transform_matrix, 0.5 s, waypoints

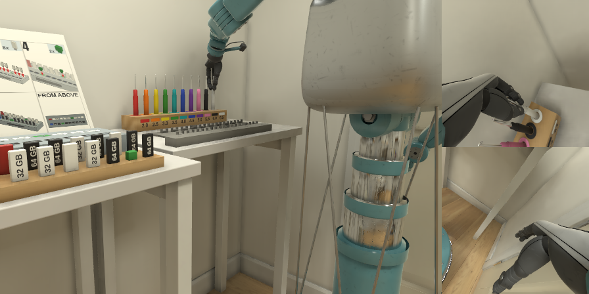R 151 -290 570, 1 0 -100, 100 1 1, 96, tips 15 -12 123, 21 106 124, 4 106 125. L 673 19 935, 3 -1 -100, -96 27 -3, 1, tips 15 -39 124, 24 -56 126, 6 -54 125. Base. Camera -417 802 962, 78 -59 -19, -60 -80 2
right matrix: -0.008 1.000 0.008 0.151 1.000 0.008 -0.001 -0.290 -0.001 0.008 -1.000 0.570; gripper: 0.096; thumb: 0.015 -0.012 0.123; index: 0.021 0.106 0.124; middle: 0.004 0.106 0.125
left matrix: -0.273 -0.962 0.025 0.673 -0.962 0.272 -0.009 0.019 0.002 -0.027 -1.000 0.935; gripper: 0.001; thumb: 0.015 -0.039 0.124; index: 0.024 -0.056 0.126; middle: 0.006 -0.054 0.125
base: 0.000 0.000 0.000

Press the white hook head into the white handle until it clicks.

right matrix: 0.000 1.000 -0.001 0.151 1.000 0.000 0.000 -0.290 0.000 -0.001 -1.000 0.570
left matrix: -0.273 -0.962 0.024 0.673 -0.962 0.272 -0.008 0.020 0.001 -0.026 -1.000 0.926; gripper: 0.017; thumb: 0.016 -0.031 0.124; index: 0.024 -0.064 0.126; middle: 0.006 -0.063 0.126
